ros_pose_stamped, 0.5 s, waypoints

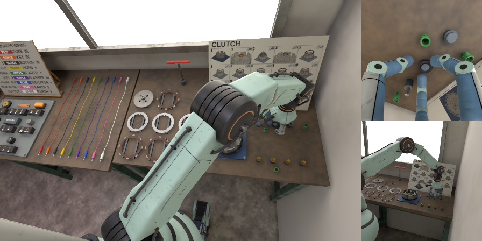R 428 -415 23, 0 0 -100, 100 10 0, 33, tips 0 -25 147, 21 12 146, -21 12 146. Base. Camera 21 -212 810, 45 23 -87, 15 -97 -18
pose: {position: {x: 0.4284, y: -0.4152, z: 0.0226}, orientation: {x: -0.671, y: -0.741, z: 0.001, w: 0.001}}
gripper: {position: 0.0334}
thumb: {thumb_x: 0.0000, thumb_y: -0.0250, thumb_z: 0.1467}
index: {index_x: 0.0211, index_y: 0.0125, index_z: 0.1461}
middle: {middle_x: -0.0213, middle_y: 0.0123, middle_z: 0.1462}
base: {forward: 0.0000, left: 0.0000, turn_left: 0.000}

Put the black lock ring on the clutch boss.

pose: {position: {x: 0.4287, y: -0.4155, z: 0.0212}, orientation: {x: -0.671, y: -0.741, z: 0.001, w: 0.000}}
gripper: {position: 0.0242}
thumb: {thumb_x: 0.0000, thumb_y: -0.0200, thumb_z: 0.1467}
index: {index_x: 0.0169, index_y: 0.0104, index_z: 0.1463}
middle: {middle_x: -0.0171, middle_y: 0.0102, middle_z: 0.1464}
base: {forward: -0.0001, left: -0.0001, turn_left: 0.000}
